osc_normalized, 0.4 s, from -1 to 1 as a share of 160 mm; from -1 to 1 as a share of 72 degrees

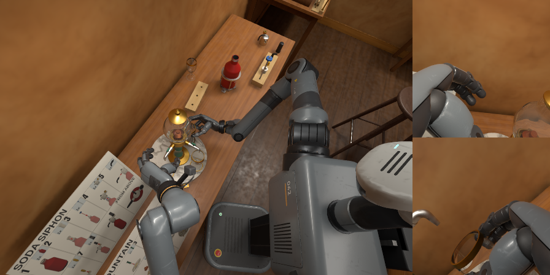R 413 -386 120, 78 60 -15, 61 -79 0, 46, tips 17 14 124, 26 76 125, 6 77 125, -14 42 57. L 475 -145 371, -11 -74 -67, -99 13 2, 66, tips 17 -5 124, 27 -88 125, 6 -88 124, -13 -40 67. Base. Camera 385 84 1012, -5 -44 -90, -99 -10 10

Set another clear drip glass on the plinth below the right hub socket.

[0.000, -0.001, -0.007, 0.000, 0.000, 0.000, -0.07, -0.011, -0.108, 0.014, 0.001, 0.056, 0.009, 0.000, 0.064, 0.009, -0.001, -0.007, 0.007, 0.000, 0.000, 0.000, 0.000, 0.000, 0.000, -0.38, 0.000, 0.000, 0.000, 0.000, 0.000, 0.000, 0.000, 0.000, 0.000, 0.000, 0.000, 0.000, 0.000, 0.000, 0.000]
